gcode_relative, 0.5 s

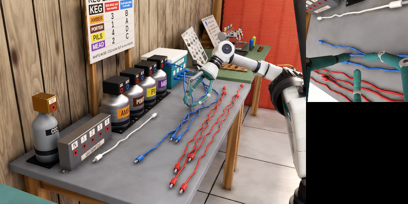R 478 -329 119, 47 54 -70, -46 -52 -72, 31, tips 0 -22 200, 19 11 200, -18 11 199. Base. Camera 357 980 643, 19 -91 -37, -98 -21 0

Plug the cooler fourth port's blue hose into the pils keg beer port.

G91 G1 X-12.5 Y67.4 Z-39.0 A-2.1 B1.7 C11.1 S30.8
